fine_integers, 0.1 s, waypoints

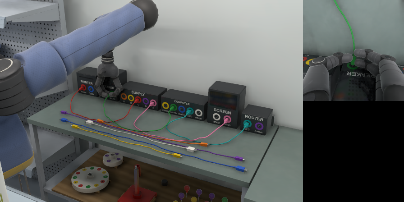R 779 125 40, -4 0 -100, -27 96 1, 3, tips 0 -14 158, 15 10 160, -15 13 161. Base. Camera -396 -1181 824, 68 60 -42, 65 -76 -2
77865,12546,3959,4278,-30713,-41,277,0,-1356,15847,1517,993,16038,-1517,1348,16093,0,0,0

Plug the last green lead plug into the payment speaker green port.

78861,12660,4077,4165,-30810,-17,0,0,762,14274,1517,-775,14810,-1517,-754,14835,4,1,4
